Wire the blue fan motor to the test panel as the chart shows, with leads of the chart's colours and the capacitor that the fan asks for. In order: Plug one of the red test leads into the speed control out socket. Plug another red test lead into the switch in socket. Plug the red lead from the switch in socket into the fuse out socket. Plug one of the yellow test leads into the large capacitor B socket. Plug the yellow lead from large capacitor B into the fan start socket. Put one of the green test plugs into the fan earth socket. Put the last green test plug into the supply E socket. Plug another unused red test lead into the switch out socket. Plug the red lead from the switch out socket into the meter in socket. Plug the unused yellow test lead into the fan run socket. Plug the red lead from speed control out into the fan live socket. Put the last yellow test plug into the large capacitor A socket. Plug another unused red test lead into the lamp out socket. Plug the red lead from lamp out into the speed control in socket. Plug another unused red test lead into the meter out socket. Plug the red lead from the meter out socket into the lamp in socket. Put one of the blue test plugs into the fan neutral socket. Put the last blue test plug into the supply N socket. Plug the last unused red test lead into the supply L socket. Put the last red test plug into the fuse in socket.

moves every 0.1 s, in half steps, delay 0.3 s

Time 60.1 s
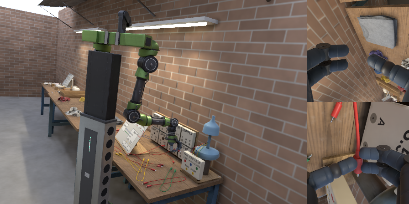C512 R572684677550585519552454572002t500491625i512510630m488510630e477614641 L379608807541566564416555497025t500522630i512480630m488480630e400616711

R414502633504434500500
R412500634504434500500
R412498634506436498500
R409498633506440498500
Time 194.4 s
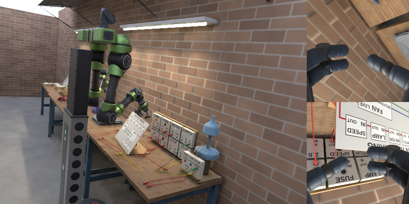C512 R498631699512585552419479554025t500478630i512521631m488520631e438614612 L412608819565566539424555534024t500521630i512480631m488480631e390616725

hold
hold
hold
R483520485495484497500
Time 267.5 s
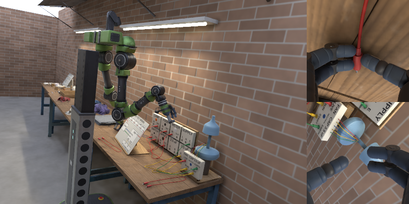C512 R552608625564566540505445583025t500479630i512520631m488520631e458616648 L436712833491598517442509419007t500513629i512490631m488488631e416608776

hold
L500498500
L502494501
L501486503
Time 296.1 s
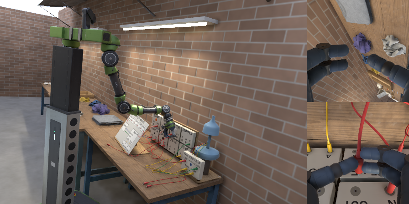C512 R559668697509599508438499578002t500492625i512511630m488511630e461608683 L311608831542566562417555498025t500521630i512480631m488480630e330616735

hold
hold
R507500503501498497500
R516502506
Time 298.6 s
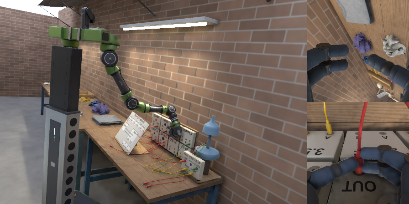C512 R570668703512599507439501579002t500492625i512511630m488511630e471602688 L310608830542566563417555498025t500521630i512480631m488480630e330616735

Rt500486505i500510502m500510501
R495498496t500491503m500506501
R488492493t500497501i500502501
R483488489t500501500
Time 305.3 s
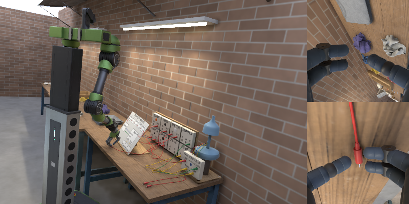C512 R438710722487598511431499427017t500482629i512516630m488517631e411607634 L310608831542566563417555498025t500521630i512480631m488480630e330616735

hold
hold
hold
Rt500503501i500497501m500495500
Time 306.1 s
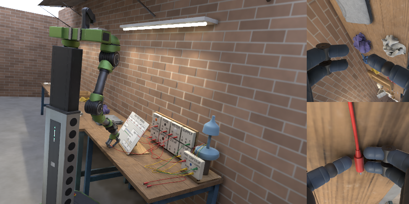C512 R438713722487598512431500427012t500485629i512514630m488514631e412608636 L310608831542566563417555498025t500521630i512480631m488480630e330616735

Rt500501500i500500501m500499499
Rt500509494i500494496m500493495
Rt500517487i500488492m500487491
Rt500522481i500483489m500482488
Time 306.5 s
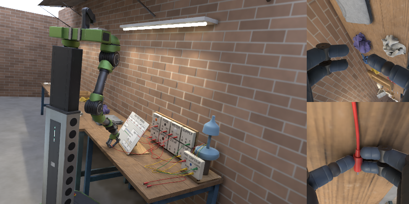C512 R438712722487598512431500427007t500487630i512511631m488511632e412608636 L310608831542566563417555498025t500521630i512480631m488480630e330616735

Rt500521483
Rt500518487
hold
hold
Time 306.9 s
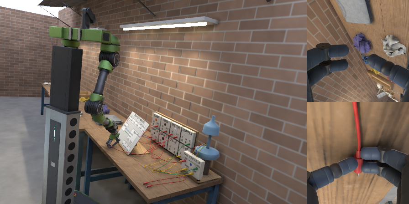C512 R438713722487598512431500427002t500492625i512511629m488511630e412608636 L310609831542566563417555498025t500521630i512480631m488480630e330616735

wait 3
R501498497
R501494497
R501486497
R502474496499500498500t500515490i500485491m500484490
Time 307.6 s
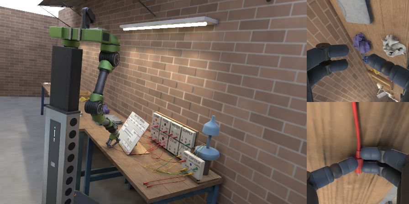C512 R438713722487598511431500427002t500492625i512511630m488511630e412608636 L310608831542566563417555498025t500521630i512480631m488480630e330616735

R520450487488498493500t500512493i500488493m500486492
R541426475476498489500
R563406461466502489500
R579396449459510488500t500513491i500487492m500485491
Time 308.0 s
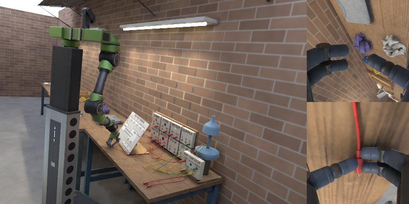C512 R439709721488599510431499427002t500491625i512511630m488511631e411607634 L310608831542566563417555498025t500521630i512480631m488480630e330616735

R589394439458520491500t500515489i500485490m500484489
R595394433460530490500t500517487i500483489m500482488
R597396429465540490500t500518486i500482488m500481487
R598400424466548489500m500481488
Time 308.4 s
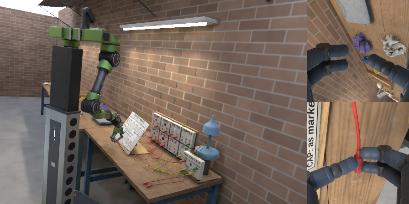C512 R451693713494599490428489431002t500492626i512511630m488511631e404606635 L310608831542566563417555498025t500521630i512480631m488480630e330616735

R599402421470558486500
R600402418471566485500
R602402419477574484500
R606404421486580483500
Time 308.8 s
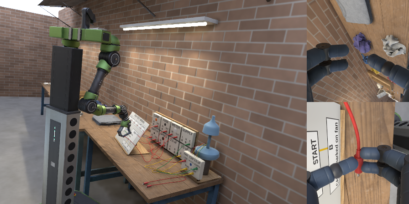C512 R467677701495596473413483454002t500492625i512511630m488511631e399608643 L310608831542566563417555498025t500521630i512480631m488480630e330616735

R616414432500582478500
R627428441511582473500
R638448455525572469500
R648464468535562465500
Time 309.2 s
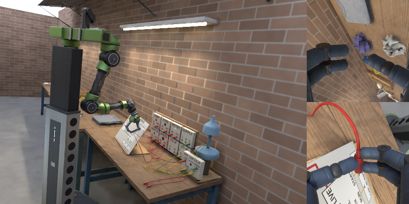C512 R483661689490595469401488496002t500492625i512511630m488511631e401612657 L310608831542566563417555498025t500521630i512480631m488480630e330616735

R655474485541548464500
R656478501544536462500
R651476526541522468500
R640474550539510475500
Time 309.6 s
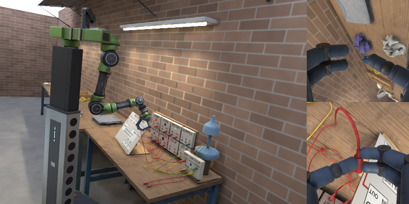C512 R507654684498599488405502532002t500492625i512511630m488511631e411615668 L310608831542566562417555498025t500521630i512480631m488480630e330616735

R615474585528496489500
R586478614520484501500
R550484639511476510500
R522488651504478514500
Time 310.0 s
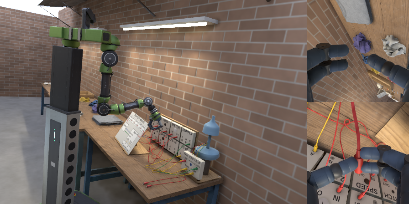C512 R530650691512599510409507542002t500492625i512511630m488511631e426616673 L310608831542566563417555498025t500521630i512480631m488480630e330616735

R490494652500492512500
R467500648497508507500
R450506643499526498500t500517488i500484490m500482489
R440512639497536492500t500514491i500486492m500485491
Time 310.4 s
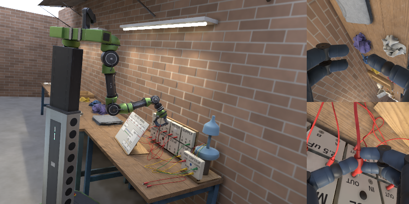C512 R536649715505599514405500532002t500492625i512511630m488511631e440614680 L311608831542566563417555498025t500521630i512480631m488480630e330616735

R433516639497544488500t500512493i500487493m500486492
R431518640492546488500t500513492i500487492m500485491
R429520640487544492500t500515489i500485490m500483489
R426528636486538500500t500517487i500483489m500482488
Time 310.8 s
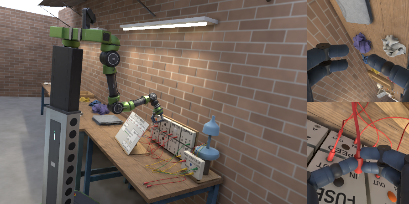C512 R528650739509599511412503547002t500491626i512511631m488511631e442613687 L310608831542566563417555498025t500521630i512480631m488480630e330616735

R438550624500536512500
R453572612519536521500t500515489i500485490m500484489
R472578585534534526500
R485566562537530524500t500517487i500483489m500482488
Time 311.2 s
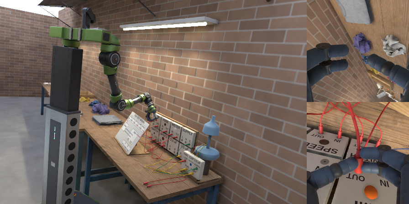C512 R516655761513599502425508566002t500492626i512511631m488511631e445609702 L310609831542566562417555498025t500521630i512480631m488480630e330616735

R496540534527520516500t500518486i500482488m500481487
R500518514515510509500
Rt500517488i500483489m500482489
Rt500514491i500486491m500485491
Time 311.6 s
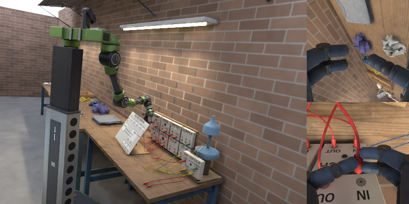C512 R512667774502598518438487578002t500492626i512511631m488511631e450605708 L310608831542566562417555498025t500521630i512480631m488480630e330616735

Rt500513492i500487492m500486492
hold
R502498499
R509498503499500503500
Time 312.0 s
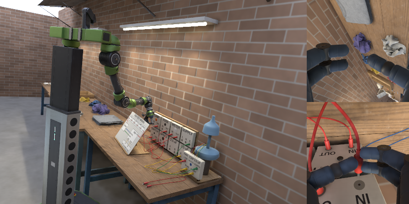C512 R513668775501598521440484578002t500491626i512511631m488511631e450605708 L310609831542566563417555498025t500521630i512480631m488480630e330616735

R515498509496498505500
R519498511495498508500
R518498512
R515498509
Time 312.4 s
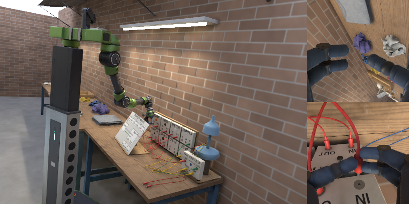C512 R514668776499598520440484578002t500491626i512511631m488511631e451604709 L310608831542566563417555498025t500521630i512480631m488480630e330616735

R513498508
R513498506
R510498505
R513498506
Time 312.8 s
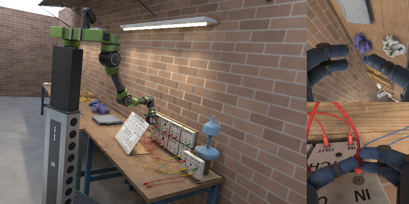C512 R517668778497598518440483578002t500491626i512511631m488511631e455601713 L311609831542566562417555498025t500521630i512480631m488480630e330616735

R514498507502500499500
R518498510504500495500
R522500512505502492500
R525500512505502490500t500515490i500485490m500484490
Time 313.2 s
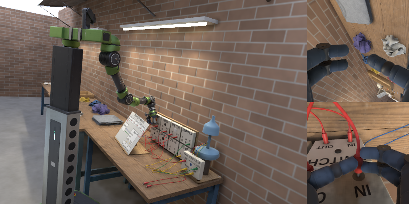C512 R519668779497598519439483578002t500492626i512511631m488511631e457599715 L310608831542566563417555498025t500521630i512480631m488480630e330616735

R523498514506502491500t500517488i500484489m500482489
Rt500518486i500482488m500480487
hold
hold
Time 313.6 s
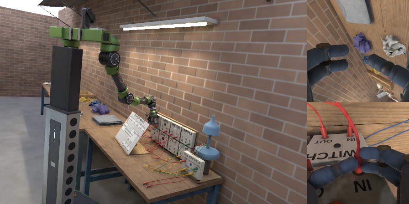C512 R521668781501598521439484578002t500492626i512511631m488511631e457599716 L310609831542566563417555498025t500521630i512480631m488480630e330616735

hold
R507498503t500516488i500484489m500483488
R499498498t500505496i500494495m500493494
Rt500492502i500505499m500505499
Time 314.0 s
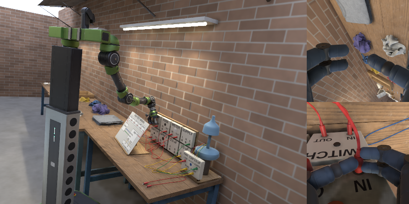C512 R521668781502598522439484578002t500492626i512511631m488511631e457599715 L310609831542566563417555498025t500521630i512480631m488480630e330616735

R498500497t500487504i500509500m500509500
Rt500486504i500510500m500510500
Rt500491503i500508501
R492492491t500498500i500503500m500503500
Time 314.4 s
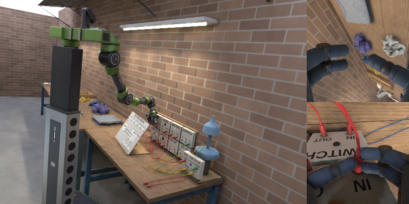C512 R521668781502597522439484578012t500486627i512515630m488514630e456600714 L311609831542566562417555498025t500521630i512480631m488480630e330616736

R487488487t500501500i500500501
R482482483i500499500m500499500
R478480481
R483484485
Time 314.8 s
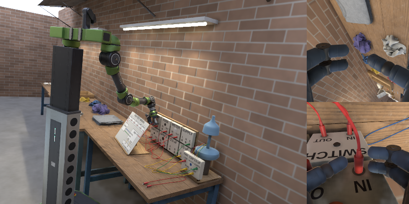C512 R520667780502597522439484578026t500478629i512521630m488521630e455601713 L310608831542566563417555498025t500521630i512480631m488480630e330616735

hold
hold
hold
hold
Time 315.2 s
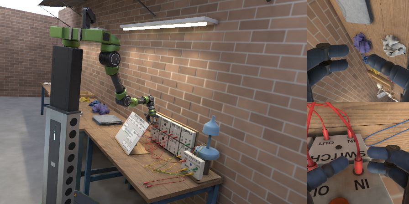C512 R517665778502597522439484578024t500479629i512521630m488520630e453603710 L310608831542566563417555498025t500521630i512480631m488480630e330616735

R499484498506500494500
R496466498512500490500
R488440496521498484500
R479422490527496480500
R468410480531494478500
R460408471531492478500
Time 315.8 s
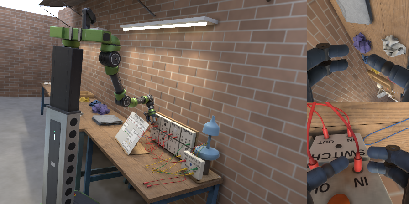C512 R517662778506596526439483577024t500479629i512521630m488520630e450605707 L311609831542566562417555498025t500521630i512480631m488480630e330616735

R458420472526490481500
R462436479519488485500
R476462489
R488482496507494496500
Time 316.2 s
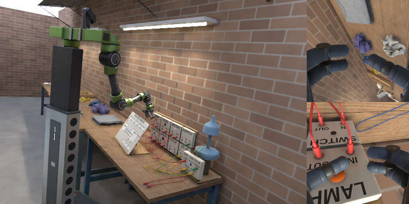C512 R512648776516590542434478572024t500479629i512521630m488520630e441612695 L310608831542566563417555498025t500521630i512480631m488480630e330616735

R496494498
hold
hold
hold
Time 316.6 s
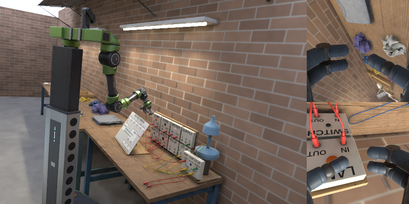C512 R509641774518586548429477567024t500479629i512521630m488520630e437613691 L310609831542566563417555498025t500521630i512480631m488480630e330616735

hold
hold
hold
hold
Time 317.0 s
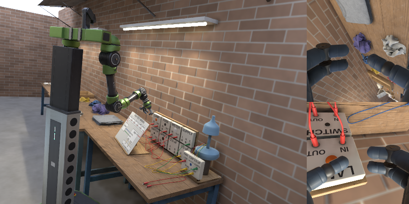C512 R508641774518585549429477567024t500479629i512521630m488520630e437613691 L310608831542566563417555498025t500521630i512480631m488480630e330616735

B501500503
B504501513
B508503528
B512504543
R497500502 B516505555
B519507564
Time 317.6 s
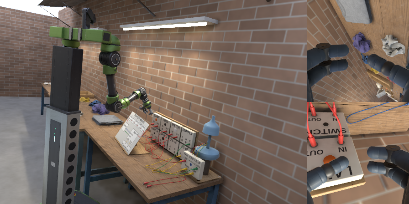C512 R507641778517585549428477565024t500479629i512521630m488520630e437613695 L307608830540566564417555496025t500521630i512480631m488480630e329616736

B521508571
B521508575
B521508576
B520508573
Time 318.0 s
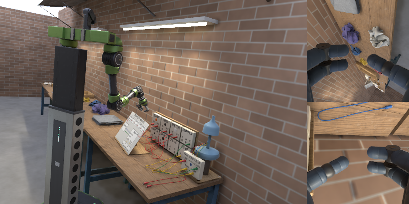C512 R491641807509585551418477552024t500479629i512521630m488520630e436613716 L286608826529566569418555482025t500521630i512480631m488480630e322616736

B519507566
B516506557
B513504546
B509503534
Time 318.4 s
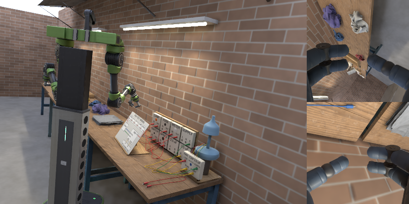C512 R464641840497585552409477533024t500479629i512521630m488520630e430613738 L259609814514566574424555465025t500521630i512480631m488480630e315616734

B505502519
hold
hold
hold
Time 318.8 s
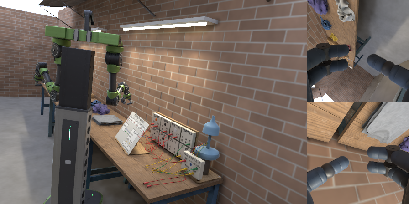C512 R445641856491586551405477522024t500479629i512521630m488520630e425613749 L245609806505566575429555456025t500521630i512480631m488480630e311616733

hold
hold
hold
hold
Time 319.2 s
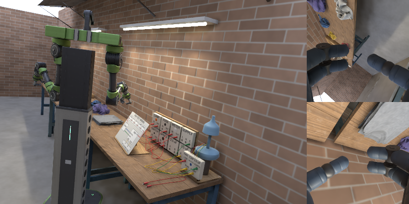C512 R444641856491585551405477521024t500479629i512521630m488520630e425613749 L245608804504566575429555456025t500521630i512480631m488480630e311616733

hold
hold
R508518494496486498500
R516542491492470494500
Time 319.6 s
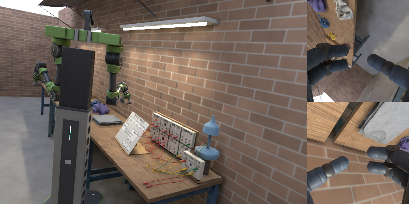C512 R444641857491585551405477521024t500479629i512521630m488520630e425613749 L245609805504566575429555456025t500521630i512480631m488480630e311616733

R527572485488448491500
R537594480485434487500
R545604478485426483500
R549608478487424481500
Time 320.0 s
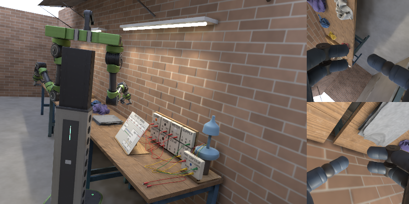C512 R446645856487587548403479513024t500479629i512521630m488520630e426613748 L245608805504566575429555456025t500521630i512480631m488480630e311616733

R551604482491426478500
R549604484495428476500
R548602488497432472500
R546604490499434470500
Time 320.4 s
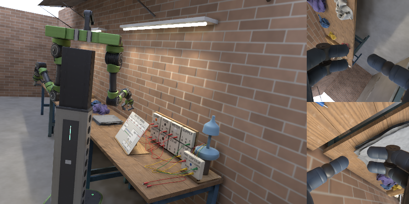C512 R452662853479592533404487473024t500479629i512521630m488520630e428614746 L245608805504566575429555456025t500521630i512480631m488480630e311616733

R541610486495440470500
R535618480493446474500
R523606473489462484500
R511586472488478493500
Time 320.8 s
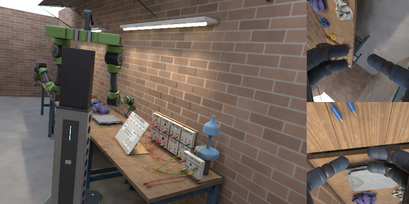C512 R460680851482596522421499439024t500479629i512521630m488520630e430614747 L245608805504566575429555456025t500521630i512480631m488480630e311616733

R503550478
R499524486
hold
hold
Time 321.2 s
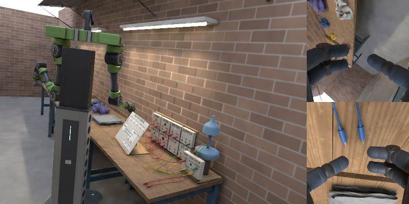C512 R464697847486598513436501423024t500479629i512521630m488520630e432613750 L245608805504566575429555456025t500521630i512480631m488480630e311616733

hold
hold
R500514498500496500500t500502499i500499500m500499500
R502530498498494500500t500508496i500494498m500495498
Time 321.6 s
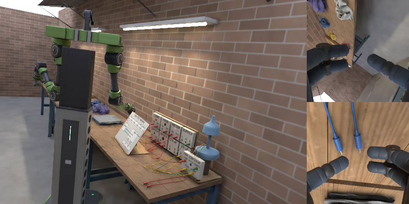C512 R464699846487598512436500423024t500479629i512521630m488520630e432612750 L245608805504566575429555456025t500521630i512480631m488480630e311616733

R504542496498490500500t500502499i500499500m500499500
R504544496500490500500t500508497i500494498m500494498
R502540496t500498502i500499501m500500501
R502534498t500503499i500497499m500497499
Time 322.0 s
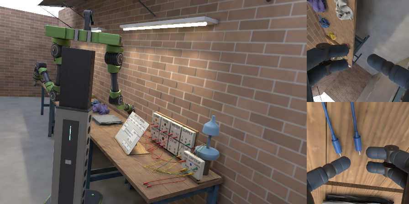C512 R464702846486599510438500421016t500484627i512517630m488517629e433612752 L245608805504566575429555456025t500521630i512480631m488480630e311616733

R500530496t500496502i500501501m500502501
R500528498m500501501
R500524498500500500500t500497502
R500522498
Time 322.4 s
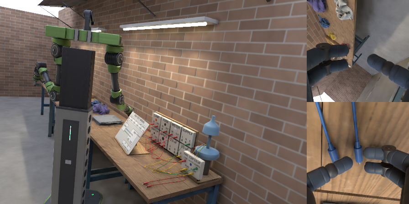C512 R464709845486598510441500419013t500485627i512515629m488515629e435611756 L245608805504566575429555456025t500521630i512480631m488480630e311616733

R500514498
hold
R500504496
hold
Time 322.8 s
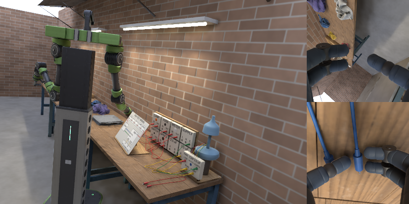C512 R464713846486598510441500419017t500482629i512516630m488516630e436609759 L245608805504566575429555456025t500521630i512480631m488480630e311616733

Ri500501501
Rt500499501
Rt500504501i500496501m500495501
hold
Rt500505500m500495500
Rt500505500i500495500m500494499
